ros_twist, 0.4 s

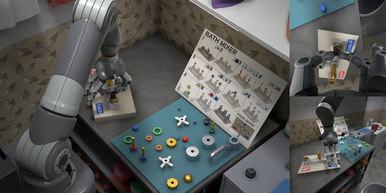R 519 316 108, -1 0 -100, -91 41 1, 12, tips 0 -21 158, 30 100 174, 0 14 160, -30 100 173. Base. Camera -219 -719 1343, 47 53 -71, 75 -66 0

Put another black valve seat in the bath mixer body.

twist: {linear: {x: -0.003, y: 0.001, z: 0.001}, angular: {x: 0.00, y: 0.00, z: 0.00}}
gripper: {position: 0.000}
thumb: {thumb_x: 0.000, thumb_y: 0.000, thumb_z: 0.000}
index: {index_x: 0.000, index_y: 0.000, index_z: 0.000}
middle: {middle_x: 0.000, middle_y: 0.000, middle_z: 0.000}
ring: {ring_x: 0.000, ring_y: 0.000, ring_z: 0.000}
cmd_vel: {linear: {x: 0.000, y: 0.000}, angular: {z: 0.000}}
